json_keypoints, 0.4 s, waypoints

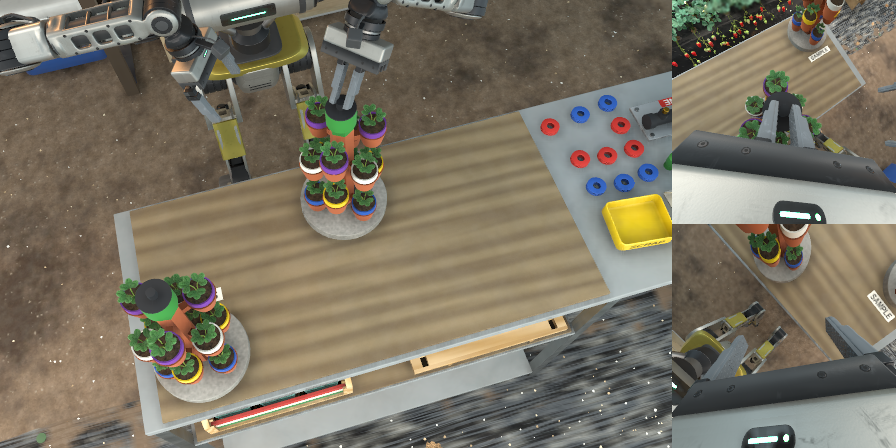R 296 -90 321, 17 30 -94, 86 -51 0, 109. L 434 113 394, 41 -42 -81, -71 -70 0, 17. Base. Camera 1114 -66 1325, -43 10 -90, 27 96 -3
{"right": {"points": [275.7, -126.0, 434.2, 240.4, -57.7, 321.7, 351.9, -123.2, 321.2]}, "left": {"points": [384.5, 162.7, 491.3, 421.1, 99.5, 394.3, 447.4, 125.5, 394.3]}, "base": [0.0, 0.0, 0.000]}

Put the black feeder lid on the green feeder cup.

{"right": {"points": [275.8, -125.7, 434.3, 240.4, -57.6, 321.7, 351.9, -123.2, 321.3]}, "left": {"points": [384.6, 162.7, 493.4, 417.2, 95.6, 396.4, 451.4, 129.4, 396.4]}}
